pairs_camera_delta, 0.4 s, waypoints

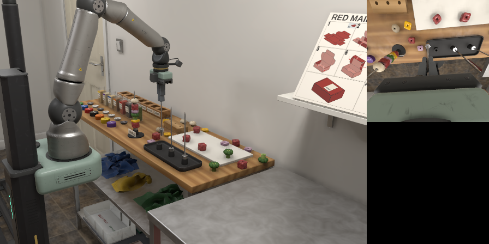R -96 -102 1700, -1 95 32, 58 26 -77, 4. Base. Camera 1532, 0 -95 -31

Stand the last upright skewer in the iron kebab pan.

position x=-8 y=+18 z=-53 rotation rx=-0.2 ry=-0.2 rz=-0.2 grip=-4 | base forward=+0 left=+0 turn_left=+0.0
